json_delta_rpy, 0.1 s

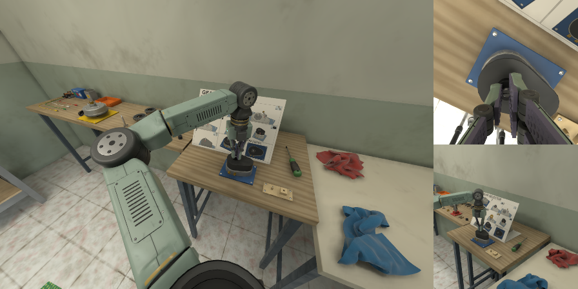R 689 -74 953, 0 0 -100, 16 -99 0, 7. Base. Camera 242 1 1357, 78 1 -62, 1 -100 0

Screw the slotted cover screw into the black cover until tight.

{"arm": {"position": {"x": 0.4, "y": 0.0, "z": -0.1}, "rotation": {"roll": 0.0, "pitch": 0.1, "yaw": -12.5}, "grip": 0.04}}
